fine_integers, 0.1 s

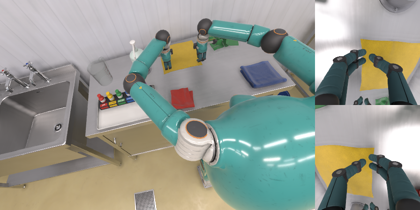R 589 17 959, 17 0 -98, -98 1 -17, 6, tips 0 -12 145, 12 11 147, -12 11 146. L 595 223 960, 18 -1 -98, 98 0 18, 6, tips 0 12 146, 12 -11 147, -12 -11 147. Base. Camera -114 290 1665, 53 6 -85, -18 -97 -18
58945,1706,95904,-21228,21348,-1857,552,0,-1193,14548,1152,1079,14658,-1151,1059,14639,59465,22312,96039,21248,21224,1787,554,0,1180,14569,1151,-1088,14682,-1152,-1080,14676,0,0,0

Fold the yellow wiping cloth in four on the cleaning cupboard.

58973,1676,95948,-21216,21340,-1872,584,0,-1181,14577,1151,1032,14670,-1152,1044,14607,59415,22298,96008,21240,21227,1810,555,0,1235,14496,1152,-1132,14669,-1151,-1125,14662,-6,-8,0
